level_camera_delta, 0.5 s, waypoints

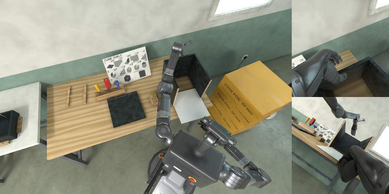R 437 1256 476, -46 68 57, -36 -73 58, 0, tips 21 44 80, 18 48 125, 6 43 75, -10 40 66, -23 39 60. L 285 932 983, 41 91 9, 21 0 -98, 43, tips 15 -18 124, 21 -76 126, 4 -76 125, -13 -76 122, -27 -79 109. Base. Camera 2033, -1 86 51, 100 2 0

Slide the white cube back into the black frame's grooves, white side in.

R500500500t501500500i500500500m500500500r500500500l500500500 L499575502501500500499t500499500i500501500m500501500r500501500l500501500 B500500500
